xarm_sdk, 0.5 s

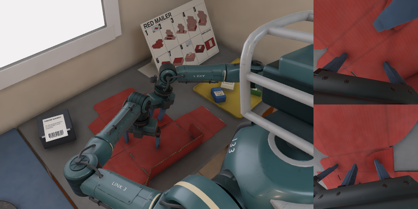R 532 -34 30, 0 31 -95, 0 -95 -31, 50. L 477 67 15, 1 -1 -100, -77 -63 0, 108. Base. Camera -74 416 836, 57 -44 -69, -61 -79 -1
right.set_servo_cartesian([531.8, -34.1, 30.4, -162.2, 0.0, -0.2])
right.set_gripper_position(389)
left.set_servo_cartesian([477.4, 66.8, 14.7, -179.9, -0.4, -50.6])
left.set_gripper_position(833)
base.move(0.0, 0.0, 0.0)

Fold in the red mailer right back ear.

right.set_servo_cartesian([531.7, -73.7, 95.8, -162.5, 0.2, -0.2])
right.set_gripper_position(589)
left.set_servo_cartesian([474.4, 79.2, 35.7, -180.4, -0.5, -47.6])
left.set_gripper_position(524)
